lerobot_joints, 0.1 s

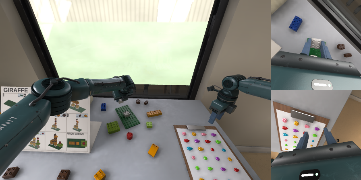R joints 99 53 -111 74 99 -79 -10, 537 -383 841, 0 -1 -100, 49 -87 1, 51. L joints 92 6 -113 49 72 -67 84, 693 126 835, 48 29 -83, 51 -86 0, 30. Torso joints 305. Base. Camera 119 4 1256, 85 4 -52, 4 -100 0
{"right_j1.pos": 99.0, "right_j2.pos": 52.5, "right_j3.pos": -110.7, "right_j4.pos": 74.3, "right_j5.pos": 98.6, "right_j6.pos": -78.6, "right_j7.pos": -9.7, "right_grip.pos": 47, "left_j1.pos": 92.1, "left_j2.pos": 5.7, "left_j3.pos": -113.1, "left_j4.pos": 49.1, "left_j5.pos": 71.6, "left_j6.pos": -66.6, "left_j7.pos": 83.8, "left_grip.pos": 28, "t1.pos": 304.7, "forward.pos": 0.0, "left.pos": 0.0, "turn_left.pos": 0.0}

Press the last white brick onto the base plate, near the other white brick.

{"right_j1.pos": 99.2, "right_j2.pos": 52.6, "right_j3.pos": -110.6, "right_j4.pos": 74.5, "right_j5.pos": 98.6, "right_j6.pos": -78.7, "right_j7.pos": -9.6, "right_grip.pos": 47, "left_j1.pos": 89.1, "left_j2.pos": 5.1, "left_j3.pos": -114.0, "left_j4.pos": 48.0, "left_j5.pos": 70.0, "left_j6.pos": -64.4, "left_j7.pos": 85.2, "left_grip.pos": 1, "t1.pos": 303.8, "forward.pos": 0.1, "left.pos": 0.1, "turn_left.pos": 0.0}
